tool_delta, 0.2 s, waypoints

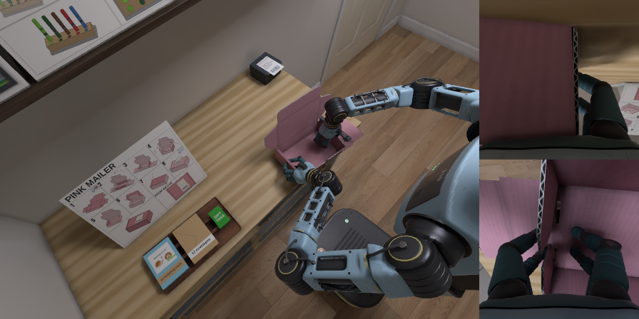R 295 954 563, 7 100 4, -76 8 -64, 34, tips 19 -25 131, 19 25 131, -19 25 131, -19 -26 131. L 123 937 435, -48 64 60, -77 1 -64, 6, tips 18 13 130, 19 -9 128, -19 -11 129, -19 11 129. Base. Camera 1774, -7 89 45, 100 8 0

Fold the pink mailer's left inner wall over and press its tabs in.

R500498513503503500501t500500500i500501500m500511503r500500500 L505502507499497500497t500499500i500502499m500503499r500498500 B500500500
